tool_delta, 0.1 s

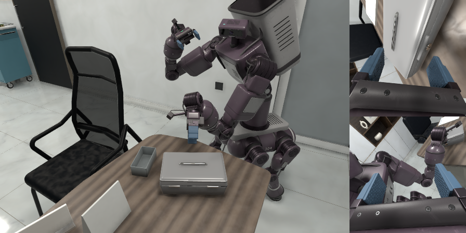R 72 301 1330, 35 17 -92, -88 41 -25, 94. L 56 585 811, -5 65 -76, 0 76 65, 82. Camera 713, -2 50 86, 100 3 0

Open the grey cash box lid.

R500500500 L494520510497499503497
